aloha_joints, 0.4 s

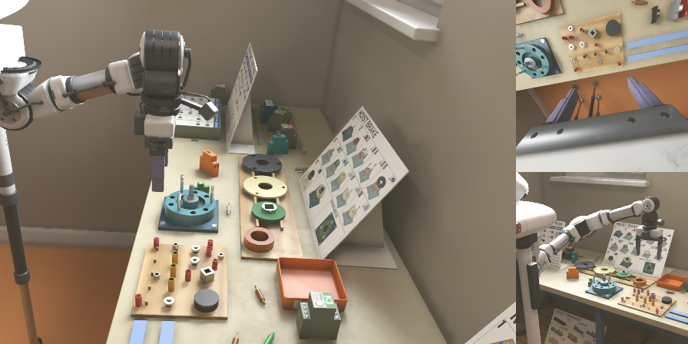R joints 2 109 74 79 73 109 93, 627 -383 272, 0 0 -100, 1 -100 0, 90. Torso joints 608. Base. Camera 692 -1167 684, 13 88 -45, 99 -9 11
[0.043, 1.910, 1.283, 1.372, 1.275, 1.904, 1.616, 0.82, 0.608, 0.000, 0.000, 0.000]

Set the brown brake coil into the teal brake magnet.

[-0.058, 1.887, 1.302, 1.236, 1.344, 1.919, 1.865, 0.82, 0.608, 0.000, 0.000, 0.000]
